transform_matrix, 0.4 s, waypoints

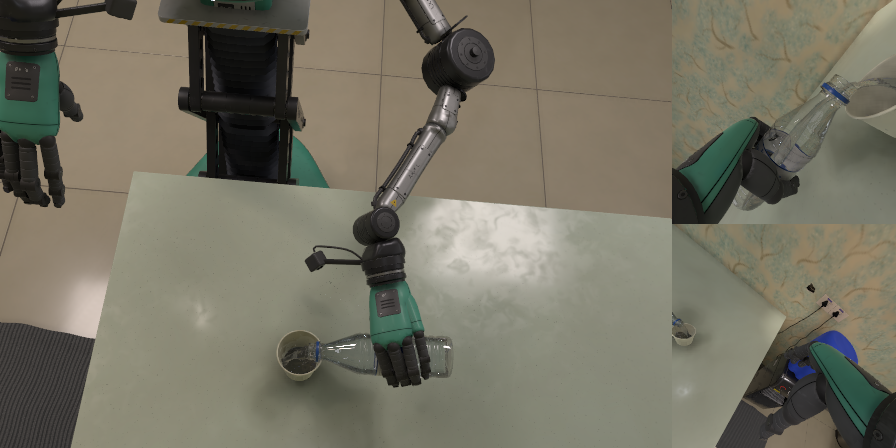R 562 -111 400, 0 0 -100, 100 0 0, 96, tips 15 -12 123, 21 106 124, 4 106 125, -13 107 122, -28 104 102. L 704 335 84, 51 35 -79, -84 1 -54, 29, tips 15 -17 123, 21 -63 126, 4 -60 126, -12 -71 121, -28 -76 109. Camera 982 195 1122, -45 3 -89, -7 100 6
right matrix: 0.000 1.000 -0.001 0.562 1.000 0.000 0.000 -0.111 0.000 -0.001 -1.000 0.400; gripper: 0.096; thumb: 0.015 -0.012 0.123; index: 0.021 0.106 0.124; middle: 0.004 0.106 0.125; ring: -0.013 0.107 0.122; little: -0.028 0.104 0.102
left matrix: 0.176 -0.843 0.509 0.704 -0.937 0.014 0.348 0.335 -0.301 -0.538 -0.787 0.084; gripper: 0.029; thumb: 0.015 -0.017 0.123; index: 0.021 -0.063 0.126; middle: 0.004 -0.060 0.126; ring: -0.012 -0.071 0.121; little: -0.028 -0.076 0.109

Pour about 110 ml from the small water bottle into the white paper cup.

right matrix: 0.000 1.000 0.000 0.562 1.000 0.000 0.000 -0.111 0.000 0.000 -1.000 0.400
left matrix: 0.175 -0.844 0.507 0.703 -0.932 0.024 0.362 0.335 -0.317 -0.535 -0.783 0.087; gripper: 0.014; thumb: 0.017 -0.041 0.119; index: 0.020 -0.045 0.120; middle: 0.005 -0.052 0.123; ring: -0.012 -0.069 0.120; little: -0.028 -0.075 0.109
